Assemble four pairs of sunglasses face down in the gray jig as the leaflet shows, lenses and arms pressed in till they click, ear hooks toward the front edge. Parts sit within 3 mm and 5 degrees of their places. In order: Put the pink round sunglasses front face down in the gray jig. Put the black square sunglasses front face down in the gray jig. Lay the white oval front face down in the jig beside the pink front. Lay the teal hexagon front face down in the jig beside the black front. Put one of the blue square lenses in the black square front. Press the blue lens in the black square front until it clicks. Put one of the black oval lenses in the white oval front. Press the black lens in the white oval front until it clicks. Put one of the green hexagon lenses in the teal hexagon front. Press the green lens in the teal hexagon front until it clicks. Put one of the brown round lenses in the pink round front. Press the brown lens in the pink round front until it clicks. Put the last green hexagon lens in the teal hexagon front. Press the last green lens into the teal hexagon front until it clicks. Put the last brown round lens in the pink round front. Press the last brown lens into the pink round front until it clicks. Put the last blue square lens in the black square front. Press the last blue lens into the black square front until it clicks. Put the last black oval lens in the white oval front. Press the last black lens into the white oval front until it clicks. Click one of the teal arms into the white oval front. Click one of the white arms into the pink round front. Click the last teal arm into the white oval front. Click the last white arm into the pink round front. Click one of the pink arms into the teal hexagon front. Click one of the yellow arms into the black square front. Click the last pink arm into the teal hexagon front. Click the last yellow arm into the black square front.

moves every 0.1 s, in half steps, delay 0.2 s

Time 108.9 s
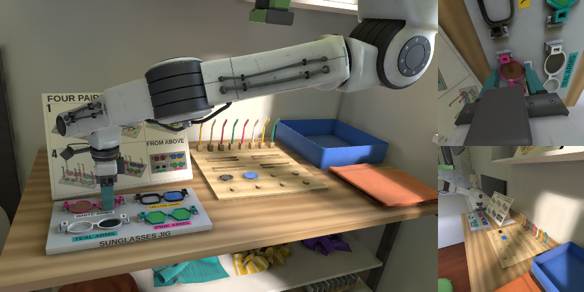C522 R439623434500600500536500407056e490531379

R489492529
R486498536
R488504532
R492510519
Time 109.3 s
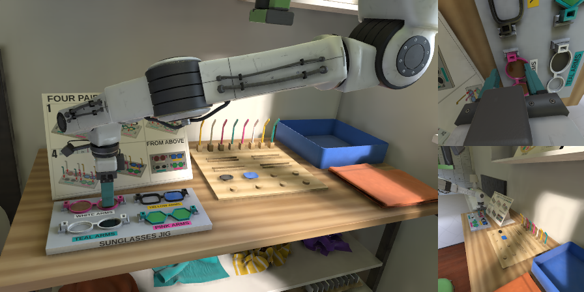C522 R437623440500600500536500407056e489532384

R497512508
R498514500
R500518500
R500520500
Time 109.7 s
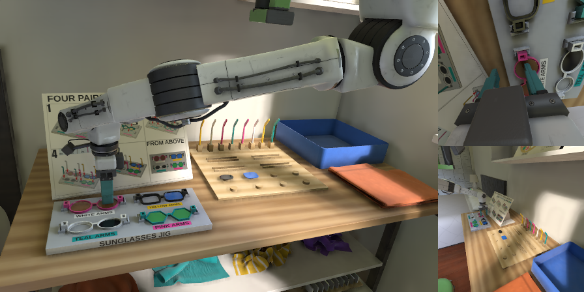C522 R436624442501600500536499407056e489533388

hold
hold
R500498500504500502493
R504476502e498478480
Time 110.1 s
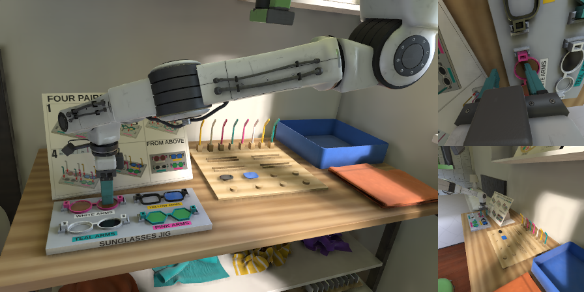C522 R436624442501600498536498407057e489534389

R521452512
R545442525502502502500
R571462536
R586486544
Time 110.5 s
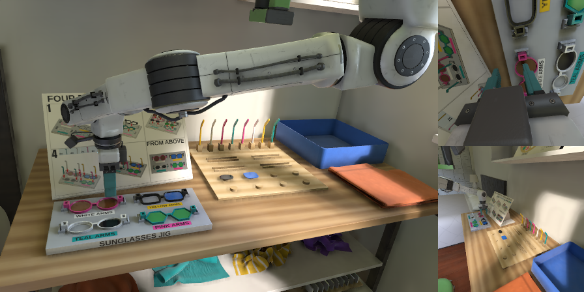C522 R441616445500600501536501407050e488527384

R592498550e496484504
R595498551
R595498551500502498500
R592500550
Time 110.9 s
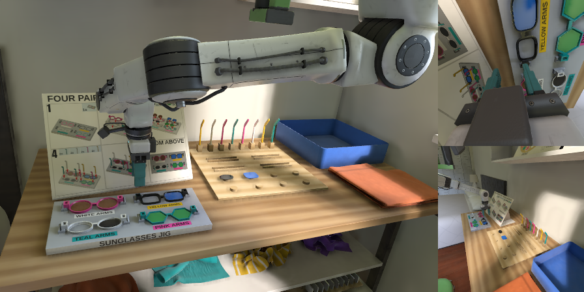C522 R460614455500600500536501407050e488523383

R592500550e494492531
R594500549
R594500549500502500500
R595500551e499520542
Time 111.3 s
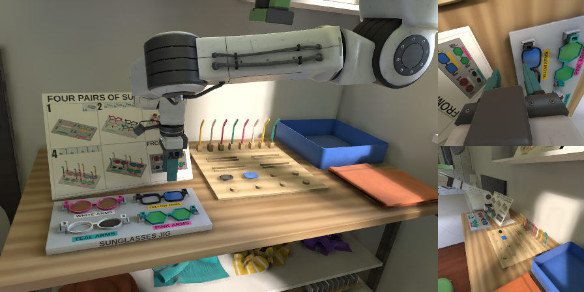C522 R481614465500600500535500406050e487522390

R593498552e501530546
R592498550e502526550
R592500550
R592500550500502500500
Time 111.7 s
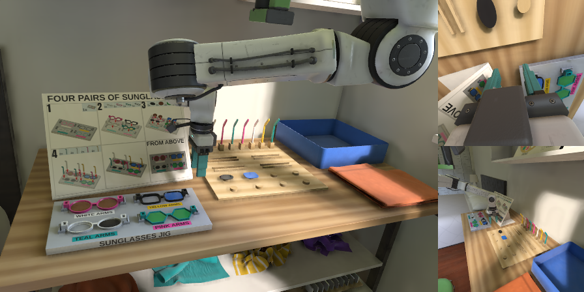C522 R501614476500600500534500406050e487527399

R594500549
R594498549
R592500550e515512581
R590504550
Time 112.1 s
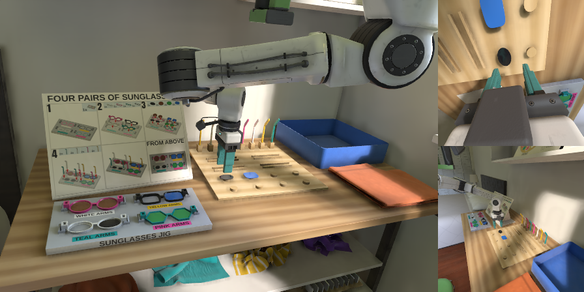C522 R522614486500600500534500406050e489531415

R579512541500502500500
R562522533
R537524520
R513522509
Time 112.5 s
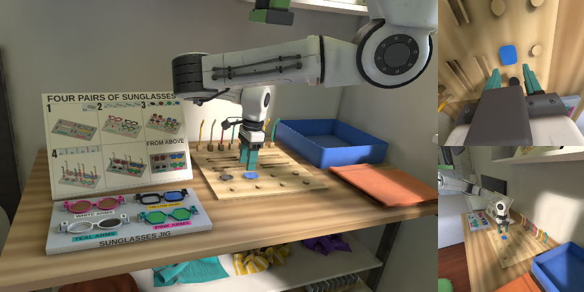C522 R539617495500600500533500406050e494535430

R502516500
hold
hold
R500500500
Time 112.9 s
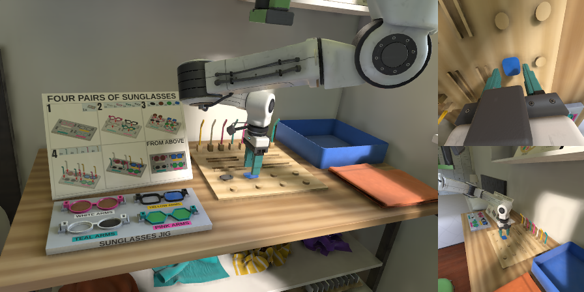C522 R541620496500600500533500406050e495538431

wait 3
R500510498
R500520498
R500522500
R502518500498502498500
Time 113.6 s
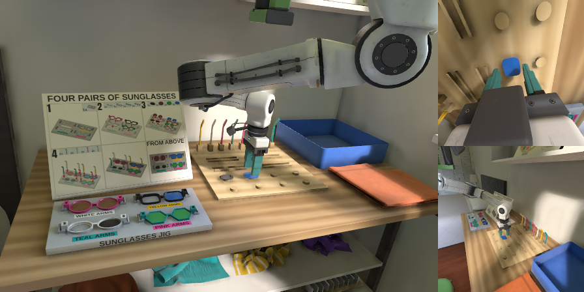C522 R541622496500600500533500406050e496539431

hold
R500502500500500500500
hold
hold
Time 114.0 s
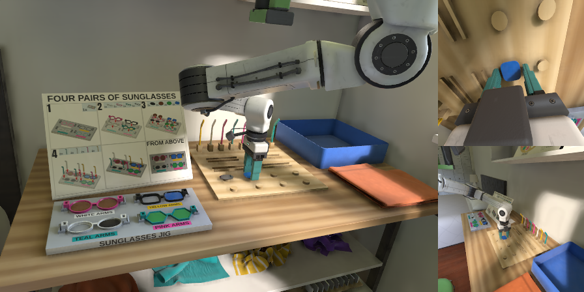C522 R541625496500600499532499405050e496540432

R500498500500500500486
hold
hold
R500500500
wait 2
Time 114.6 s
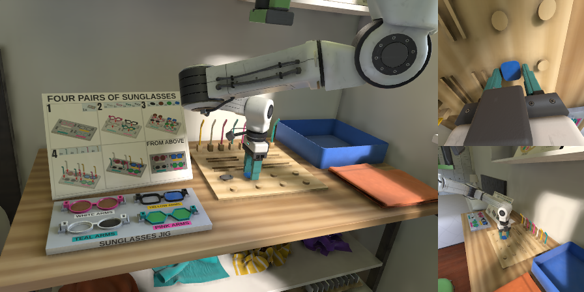C522 R541625496500600499532499405040e496540432

hold
R500500500500500500495
R500488500
R500468498e492476501
R486452485
R463450462
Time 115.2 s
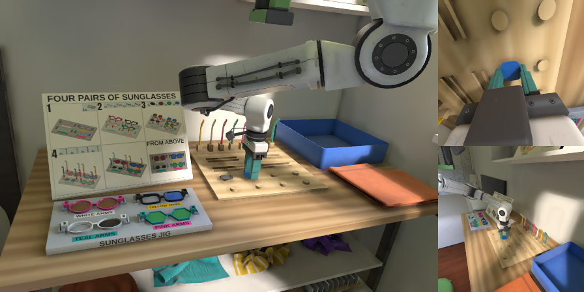C522 R541623496500600499532499405039e495538432

R441462438500498500500
R429482426
R424496420e478474400
R420498421
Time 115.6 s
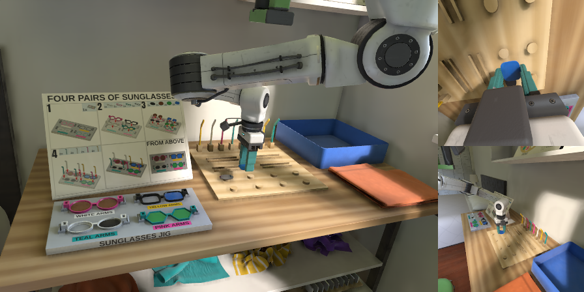C522 R531614487500600500533500406039e489532416

R417500425
R412500432498498500500
R406500436
R403500441500498500500
